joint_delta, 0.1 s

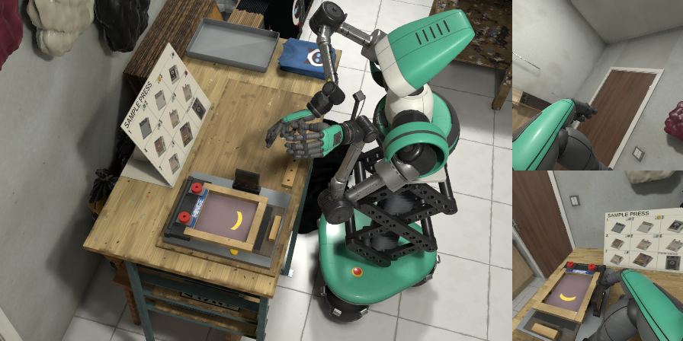R joints 125 14 -94 112 60 -68 140, 447 179 225, 17 67 -73, 97 -25 -1, 96, tips 15 -11 123, 24 103 125, 6 104 125, -10 40 66, -22 39 60. L joints 57 14 8 144 -11 -93 67, 450 326 457, 99 -12 -9, -15 -89 -44, 96, tips 15 12 123, 21 -106 124, 4 -106 125, -13 -107 122, -28 -104 102. Torso joints 222. Base. Camera 571 1400 1640, -2 -62 -78, -100 -2 4

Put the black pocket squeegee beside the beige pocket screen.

done
